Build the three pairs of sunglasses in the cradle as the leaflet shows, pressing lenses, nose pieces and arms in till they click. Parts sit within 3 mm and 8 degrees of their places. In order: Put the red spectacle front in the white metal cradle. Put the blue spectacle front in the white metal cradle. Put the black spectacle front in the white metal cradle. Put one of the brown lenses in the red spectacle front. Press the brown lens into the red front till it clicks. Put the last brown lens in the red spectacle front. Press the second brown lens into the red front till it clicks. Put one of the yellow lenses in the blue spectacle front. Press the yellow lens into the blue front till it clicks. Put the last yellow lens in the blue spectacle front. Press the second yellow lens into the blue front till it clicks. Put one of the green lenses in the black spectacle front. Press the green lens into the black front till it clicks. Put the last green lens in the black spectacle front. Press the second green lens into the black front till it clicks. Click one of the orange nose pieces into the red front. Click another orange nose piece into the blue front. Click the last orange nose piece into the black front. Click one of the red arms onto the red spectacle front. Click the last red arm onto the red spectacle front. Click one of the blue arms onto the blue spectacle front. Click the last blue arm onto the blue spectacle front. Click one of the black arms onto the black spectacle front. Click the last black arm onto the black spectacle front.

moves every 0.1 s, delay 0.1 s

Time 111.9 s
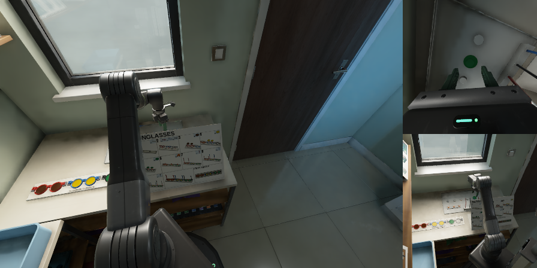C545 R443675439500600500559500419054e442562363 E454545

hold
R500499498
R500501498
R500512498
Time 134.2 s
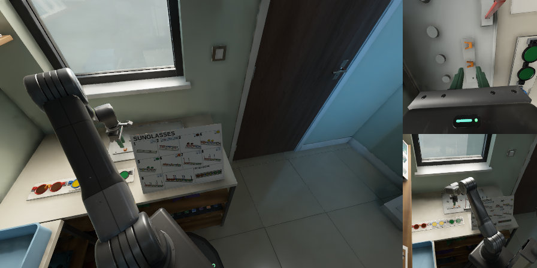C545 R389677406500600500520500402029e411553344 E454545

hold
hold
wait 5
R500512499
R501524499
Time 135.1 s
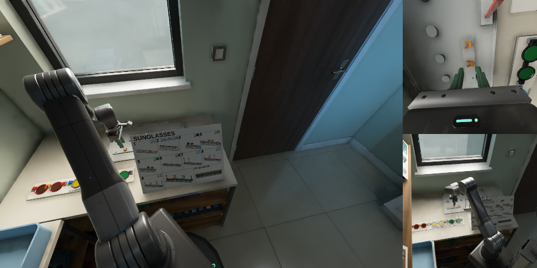C545 R388677406500600500520500402029e411552344 E454545

R500527499
R500521499
R500511499
hold
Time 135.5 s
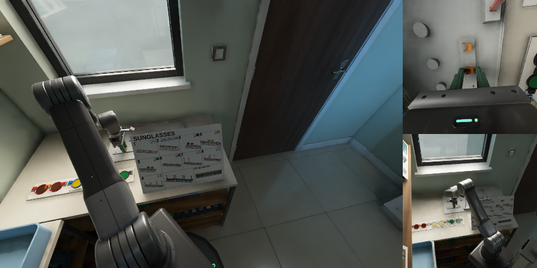C545 R388688406500600500520500402029e409559347 E454545

hold
R501499499500500500471
hold
hold
hold
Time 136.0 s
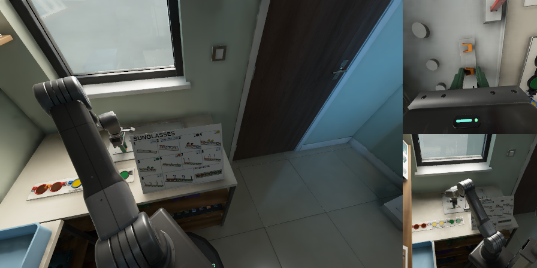C545 R388688406500600500520500402019e409560348 E454545

hold
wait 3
R500486499
R499473498
R496466492500497500500
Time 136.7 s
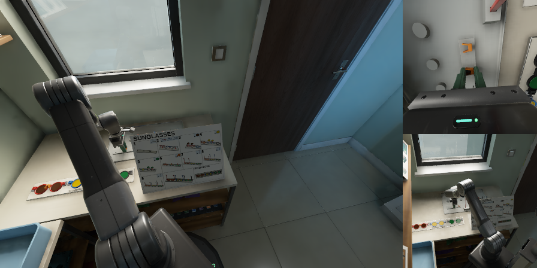C545 R389686406500600500520500402019e409558347 E454545

R491468485500491500500
R486477479500476500500
R484489475500462499500
R482497474500456500500
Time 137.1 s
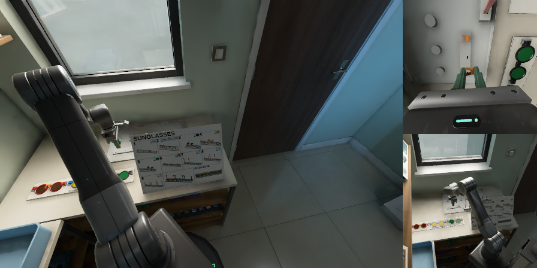C545 R385673400500600500537500407019e410549340 E454545

R482500474500455500500
R484502475500454500500
R485502476500454500500
R485502477499454500500
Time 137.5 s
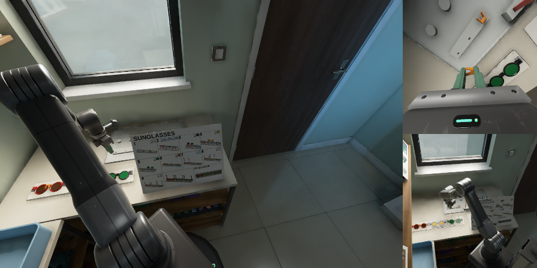C545 R377673390500600500587500451019e405546333 E454545

R485501477499454500500
R486501477500454500500
R486501478500454501500
R485501478500453501500
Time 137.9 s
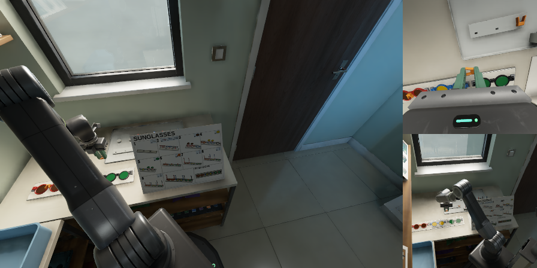C545 R371674380500600500598500519019e401545328 E454545

R486502478500453500500
R486502477500454500500
R484502476500454500500
R484502476500454500500
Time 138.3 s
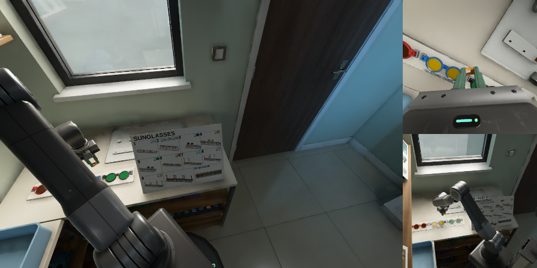C545 R363675369500600500555500583019e396544321 E454545

R484503475500454500500
R484505475500457500500
R485508477500463500500
R488512482500478501500
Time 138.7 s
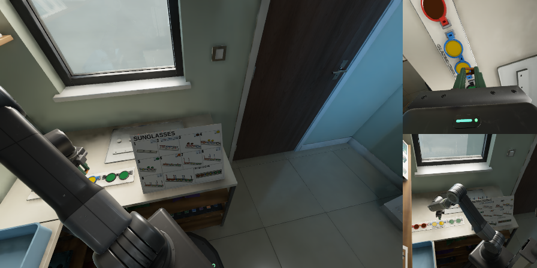C545 R356677359500600500492500600019e391545315 E454545

R492515487
R497510493
hold
hold
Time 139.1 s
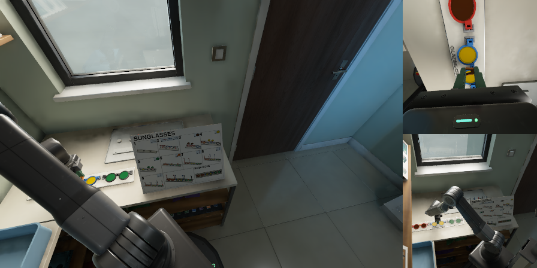C545 R353683354500600500480500598019e388548314 E454545

hold
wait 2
R501499501
hold
hold
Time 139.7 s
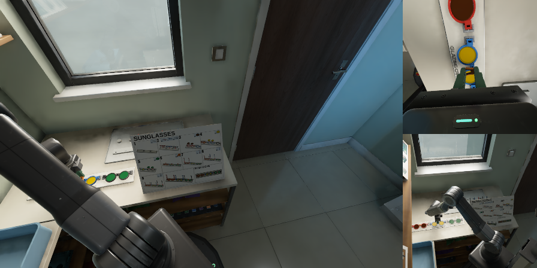C545 R353682354500600500480500598019e388548314 E454545

hold
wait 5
R501504499
R501508499
R501508500
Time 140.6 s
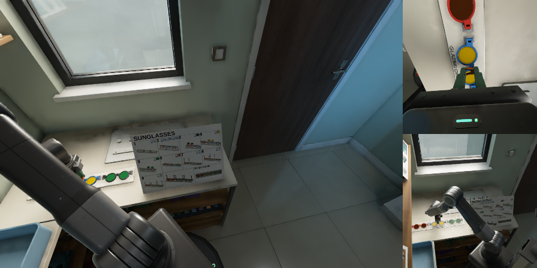C545 R353684354500600500480500598019e387549315 E454545

R501505500
R501504500
R501503499
hold
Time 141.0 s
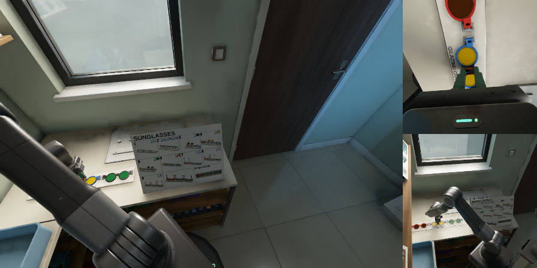C545 R353686354500600500480500598019e387550315 E454545

R501501500
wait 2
R501504500
R501507500
R501509500
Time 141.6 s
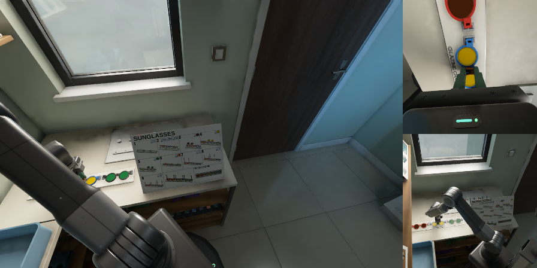C545 R352686355499600500480500598019e386550316 E454545

R501511500
hold
hold
R501506500
R501501499500500499510
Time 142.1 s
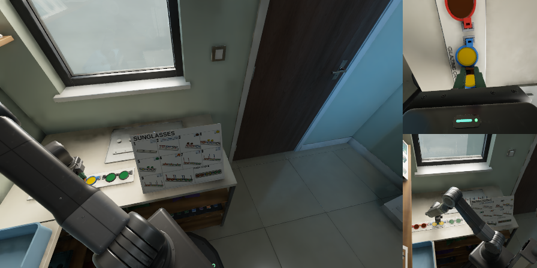C545 R352687355499600500480499598019e386551316 E454545

R501499499500500499507
hold
hold
R501499500
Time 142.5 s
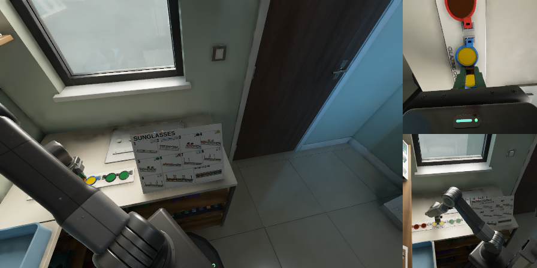C545 R353686354500600500480500598022e386551315 E454545

hold
hold
hold
R501487500
R502474501
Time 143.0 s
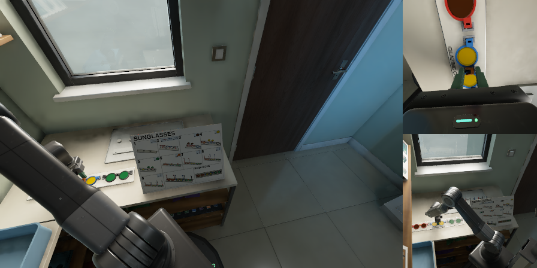C545 R353686354500600500480500598026e386551315 E454545

R507467506500504500500
R513467513500511500500
R520476521500525500500
R525488526500538500500
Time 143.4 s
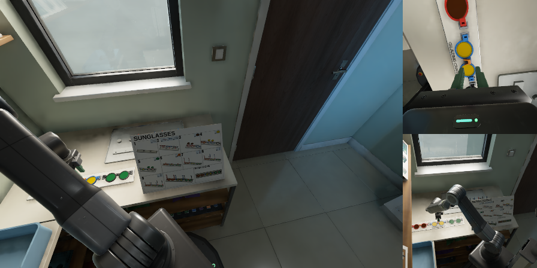C545 R355674357500600500488500599026e393542314 E454545

R526496528500544500500
R525499527500546500500
R523500525500546500500
R522500523500546500500
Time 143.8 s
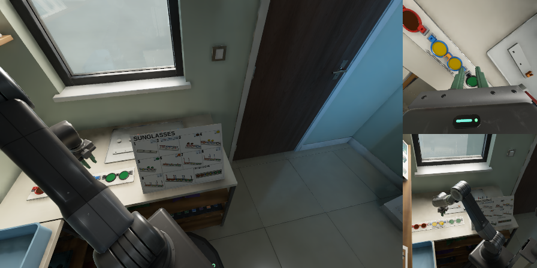C545 R366671369500600500548500588026e400541321 E454545

R522499522500546500500
R521499522500546500500
R521500522500546500500
R520500522501546500500
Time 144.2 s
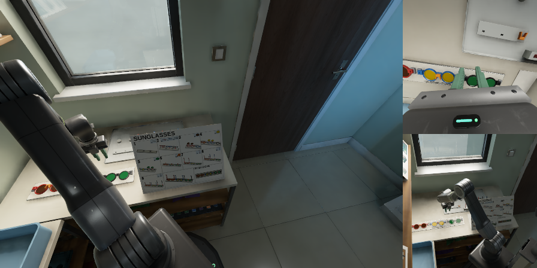C545 R375671379500600500593500536026e405541327 E454545

R521500522501546500500
R521499522500546500503
R521499523500546500500
R522499524500546500500
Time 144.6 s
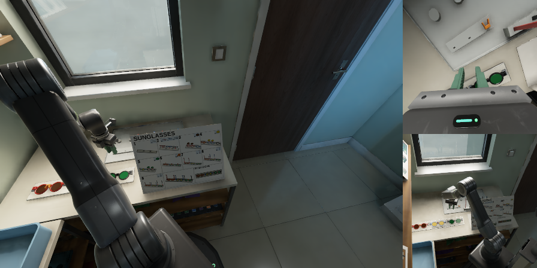C545 R385671390500600500591500459026e411543335 E454545

R524500525500546500500
R524501526500545500500
R524503525500542499500
R522505523501537499500
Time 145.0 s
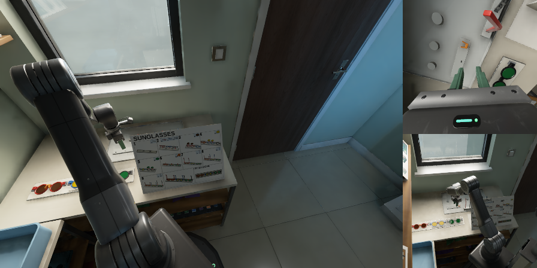C545 R394671400500600499552500414029e415545340 E454545

R517510517501522500500
R511514511
R505509505500501500500
R501503500
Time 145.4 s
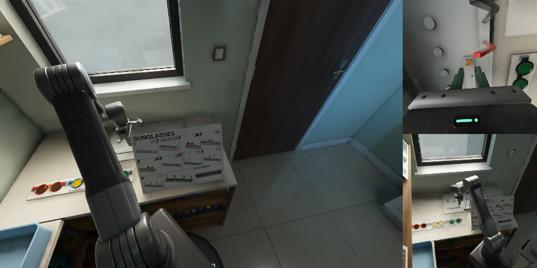C545 R402676408500600500519500402029e418550346 E454545

R500499499501500500500
hold
hold
hold
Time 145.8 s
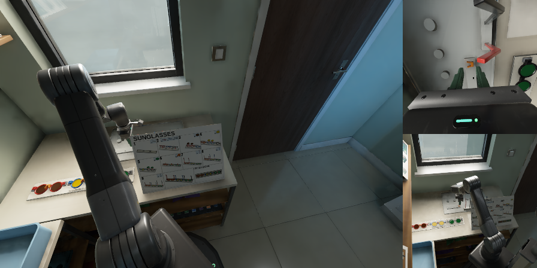C545 R402677409500600500519500402029e418551347 E454545

hold
R500499498
hold
R499499498
hold
R500499499
hold
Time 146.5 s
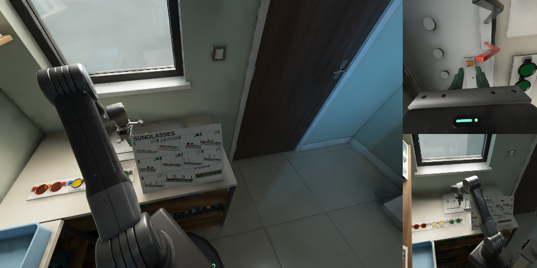C545 R402677408500600500519500402029e418551347 E454545

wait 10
R500512499
R501524498500499500500
R501527499
R500520499
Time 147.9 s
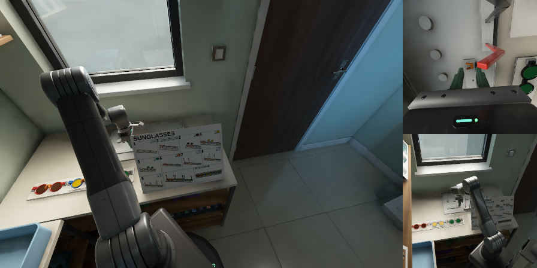C545 R402682408500600500519500402029e417554349 E454545

R500511499
hold
hold
R500499499500500500471
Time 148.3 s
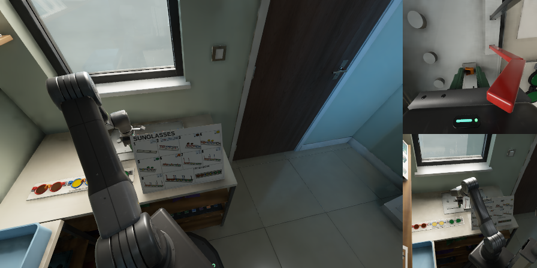C545 R402688408500600500520500402029e416558351 E454545

hold
hold
hold
hold
hold
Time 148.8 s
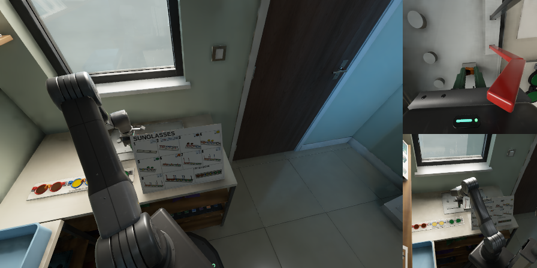C545 R402688408500600500520500402019e416558351 E454545

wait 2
R500487499
R500474497
R499466491500497500500
R498468485500490500500
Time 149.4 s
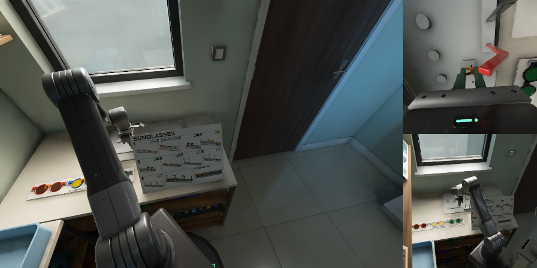C545 R402681408500600500520500402019e417554349 E454545

R496477481500476500500
R496489479500463500500
R496497477500456500500
R496499477500454500500
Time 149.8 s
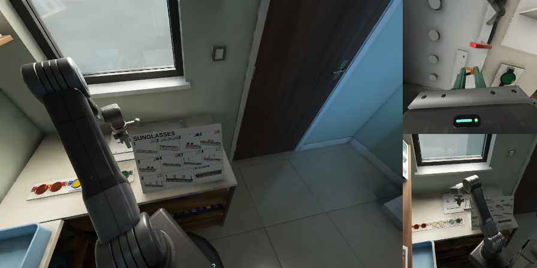C545 R400673400500600500558500419019e418545342 E454545

R496501478500454500500
R496502478500454500500
R496501479500454500500
R496501480500454500500
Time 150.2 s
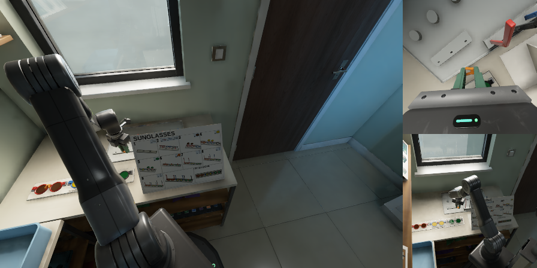C545 R398674390500600500597500476019e416542337 E454545

R496502480499454500500
R497502480500454500500
R497501480500453500500
R496501479500453500500
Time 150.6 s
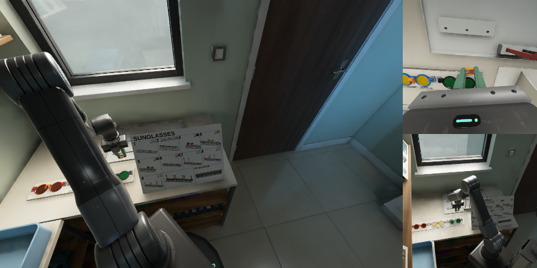C545 R397675382500600500590500544019e414540333 E454545

R496502479500454500500
R496502479500454500500
R497502479500453500500
R497503479500454500500
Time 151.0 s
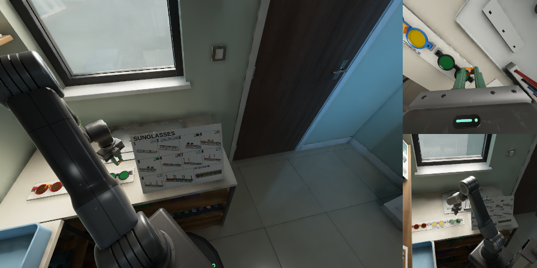C545 R395676373500600500540500592019e412538329 E454545

R496505479500458500500
R496507479500464500500
R497512482500478500500
R498515486500492500500
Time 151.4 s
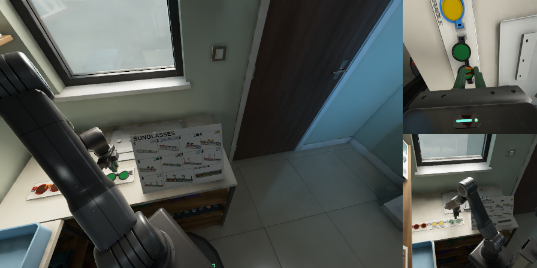C545 R393679365500600500483500599019e409537326 E454545

R499510492
hold
hold
hold
hold
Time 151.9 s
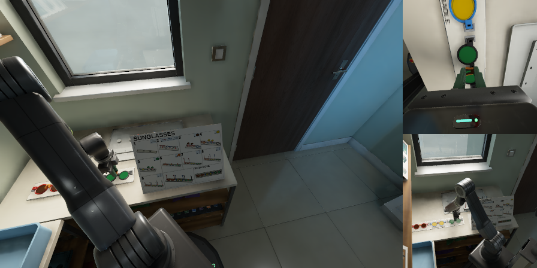C545 R392682362500600500480500598019e406539326 E454545

hold
R501500500
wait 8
R500503499
R500507499
R500508500
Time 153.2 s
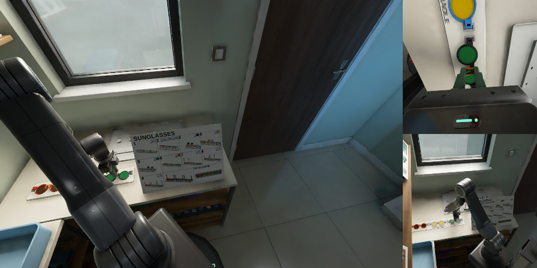C545 R392683362500600500480500598019e405540326 E454545

R501506500
R501504499
R501503499
R500502499
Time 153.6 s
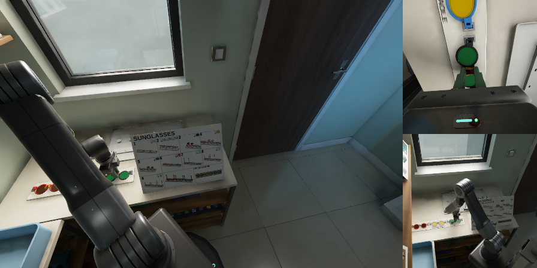C545 R392686362500600500480500598019e404542327 E454545

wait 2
R500504499
R501507499
R501510499
R501511499
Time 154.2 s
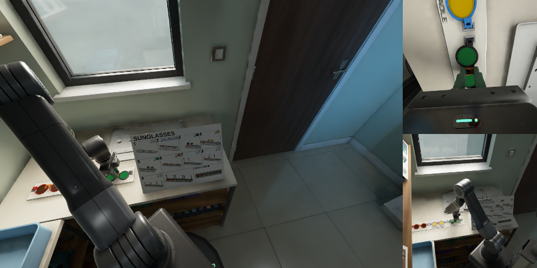C545 R392687362500600500480500598019e403543328 E454545

hold
hold
R501506499
R501501499500500500510
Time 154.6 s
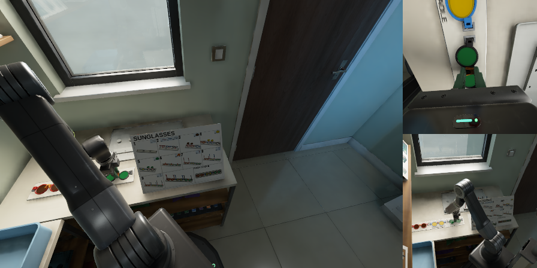C545 R392687363500600500480500598019e403543328 E454545

R501500499500500500507
hold
hold
hold
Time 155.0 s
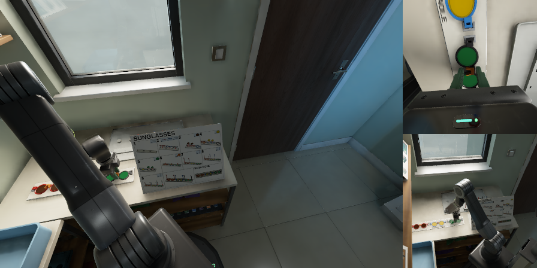C545 R392687362500600500480500598029e404543328 E454545

hold
hold
R500499500
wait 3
R501487499
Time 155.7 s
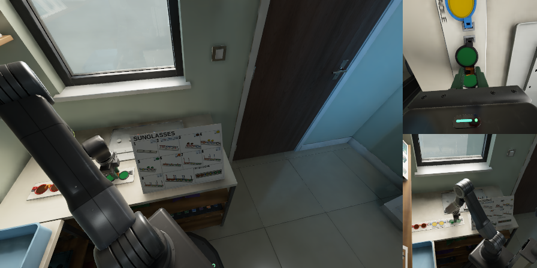C545 R392687362500600500480500598026e404542328 E454545

R501474500500499500500
R501462505500497500500
R502458513500492500500
R505463526500481501500
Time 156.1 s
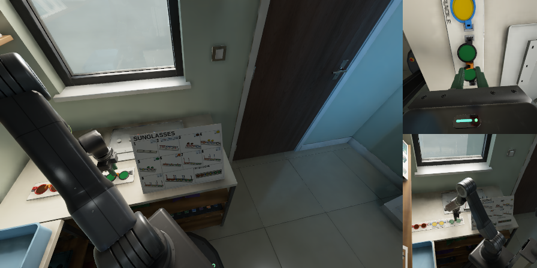C545 R393677363500600500478500598026e409536324 E454545

R508472535499470501497
R511477539499462500500
R514478537500457500500
R518479534500455501500
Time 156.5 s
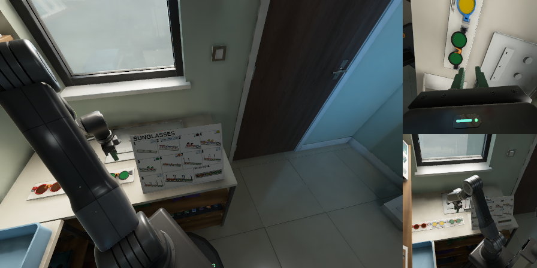C545 R395663377499600499441500580026e418531325 E454545

R521479531499455501500
R526479530499455500500
R529479529499456500500
R531482525500461500500
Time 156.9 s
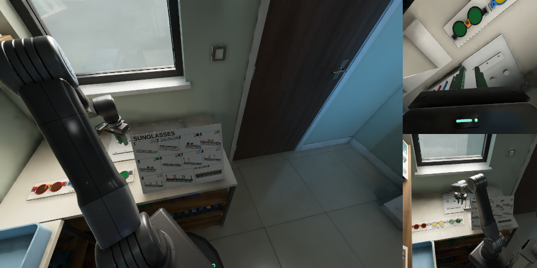C545 R405654391499600497403500525023e425531330 E454545

R529487521500469500500
R520498513500482500500
R511508507
R504508502
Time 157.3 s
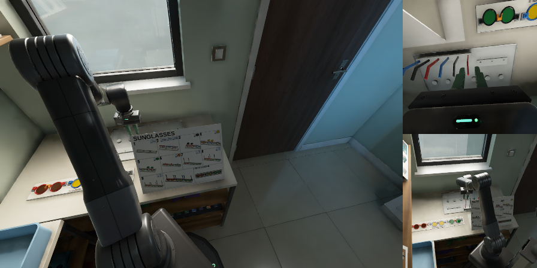C545 R416649401501600496402500480023e431531333 E454545

hold
R500500498500500500500
hold
hold
hold
